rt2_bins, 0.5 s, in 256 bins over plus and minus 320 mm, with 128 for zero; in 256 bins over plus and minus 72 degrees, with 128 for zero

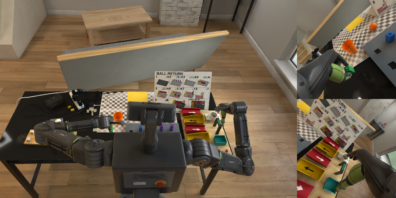R 403 -472 222, -2 0 -100, 100 1 -2, 96, tips 15 -12 123, 21 106 124, 4 106 125, -13 107 122, -28 104 102. L 417 210 90, 0 0 -100, -100 2 0, 7, tips 15 -31 124, 17 -60 126, 6 -45 62, -10 -42 56, -22 -42 51. Base. Camera -448 56 1247, 70 -6 -71, -4 -100 5

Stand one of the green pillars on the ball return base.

0 128 128 128 128 128 128 0 128 128 128 128 128 128 128 128 128 128 128 128 128 128 128 136 82 125 128 128 129 255 128 128 128 128 128 128 128 128 128 128 128 128 128 128 128 128 128 128
